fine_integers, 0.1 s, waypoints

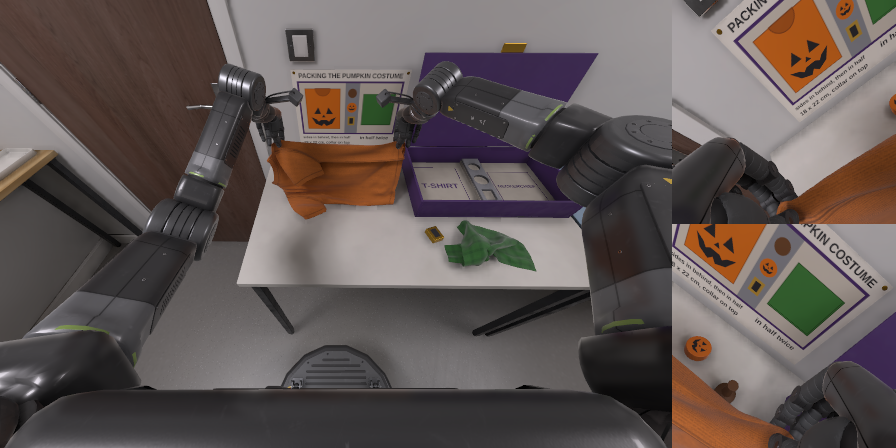R 667 -189 1030, 0 0 -100, 100 -1 0, 0, tips 17 46 121, 21 59 126, 3 53 125, -13 49 122, -28 51 110. L 673 171 1030, 0 0 -100, -100 0 0, 0, tips 16 -47 121, 22 -59 126, 5 -55 124, -12 -51 122, -28 -53 109. Base. Head 0 52. Camera 76 -1 1420, 60 0 -80, 0 -100 0
66703,-18940,103005,-22268,-22118,29,0,1686,4618,12149,2133,5937,12633,284,5332,12454,-1282,4948,12177,-2765,5143,10956,67331,17126,103021,22233,-22178,23,0,1637,-4656,12129,2249,-5874,12600,506,-5513,12439,-1231,-5089,12189,-2759,-5292,10926,0,0,0,-13,9059

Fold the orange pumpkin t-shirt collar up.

68272,-18922,101792,-22216,-22211,25,0,2187,8050,9892,1941,3153,11308,455,4264,11891,-1282,4941,12177,-2747,5236,10957,68820,17074,101819,22155,-22155,71,0,2109,-7943,10009,1924,-3255,11370,463,-4553,11957,-1232,-5083,12190,-2751,-5289,10927,-28,45,3,6,9061
